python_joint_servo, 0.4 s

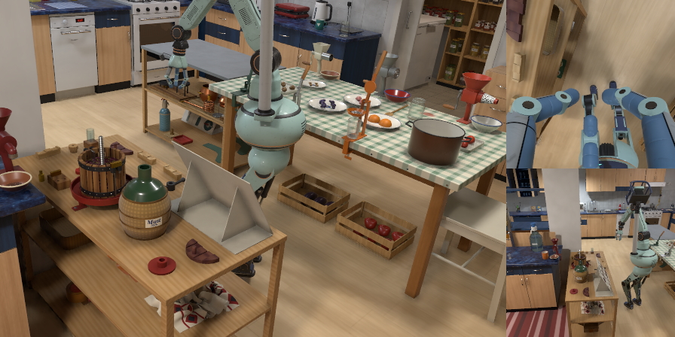R joints 3 21 120 9 33 117, 430 -4 284, 6 8 -99, -61 -79 -10, 32, tips 0 -24 147, 20 12 147, -21 12 147. Torso joints 321. Base. Camera -491 2175 1021, 20 -87 -44, -96 -26 8
arm.servo_j([0.057, 0.361, 2.091, 0.163, 0.572, 2.036])
arm.gripper.move(0.032)
arm.move_thumb(0.000, -0.024, 0.147)
arm.move_index(0.020, 0.012, 0.147)
arm.move_middle(-0.021, 0.012, 0.147)
torso.move(0.321)
base.move(0.000, 0.000, 0.000)

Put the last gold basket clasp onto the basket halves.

arm.servo_j([0.057, 0.360, 2.092, 0.164, 0.571, 2.037])
arm.move_thumb(0.000, -0.024, 0.146)
arm.move_index(0.021, 0.012, 0.147)
base.move(0.043, -0.016, 0.186)
